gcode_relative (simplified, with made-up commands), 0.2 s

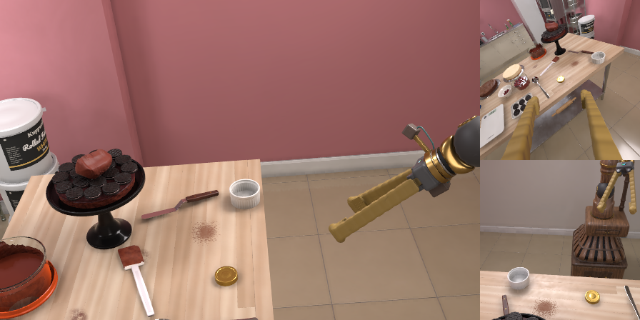R 786 -57 1148, 72 -19 -67, -43 -88 -21, 116. Camera 976 921 1981, 3 -83 -56, -100 2 -8

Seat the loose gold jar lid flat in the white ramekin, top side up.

G91 G1 X41.8 Y-8.3 Z-19.5 A-3.3 B0.4 C-1.5 S104.9
